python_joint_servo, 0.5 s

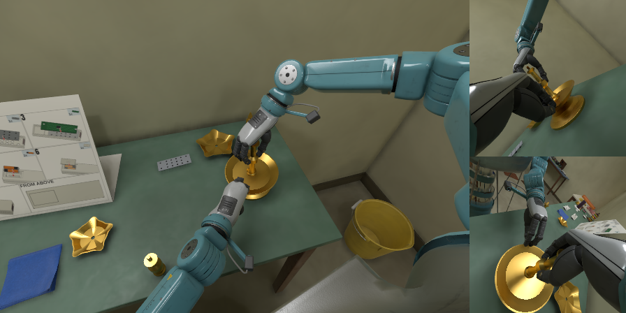R joints 94 59 -104 91 124 -57 -75, 468 -262 120, 0 -1 -100, -2 100 -1, 22, tips 13 25 124, 20 62 125, 4 61 125. L joints 22 -1 -63 89 -31 -25 44, 412 -204 62, 45 -49 -74, -51 54 -67, 0, tips 14 -42 123, 21 -51 125, 4 -51 125. Torso joints 301. Base. Head -28 49. Camera 140 -36 574, 58 -31 -75, -46 -89 0
right.servo_j([1.634, 1.025, -1.818, 1.590, 2.169, -1.000, -1.301])
right.gripper.move(0.022)
right.move_thumb(0.013, 0.025, 0.124)
right.move_index(0.020, 0.062, 0.125)
right.move_middle(0.004, 0.061, 0.125)
left.servo_j([0.382, -0.025, -1.105, 1.559, -0.539, -0.433, 0.768])
left.gripper.move(0.000)
left.move_thumb(0.014, -0.042, 0.123)
left.move_index(0.021, -0.051, 0.125)
left.move_middle(0.004, -0.051, 0.125)
torso.move(0.301)
base.move(0.000, 0.000, 0.000)
head.move(-0.483, 0.851)

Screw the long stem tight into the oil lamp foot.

right.servo_j([1.848, 1.168, -2.112, 1.957, 1.499, -0.532, -0.057])
right.gripper.move(0.007)
right.move_thumb(0.019, 0.053, 0.114)
right.move_index(0.020, 0.044, 0.118)
right.move_middle(0.005, 0.051, 0.121)
left.servo_j([0.382, -0.025, -1.105, 1.560, -0.540, -0.434, 0.768])
left.move_thumb(0.016, -0.044, 0.122)
left.move_index(0.020, -0.047, 0.124)
left.move_middle(0.004, -0.049, 0.124)
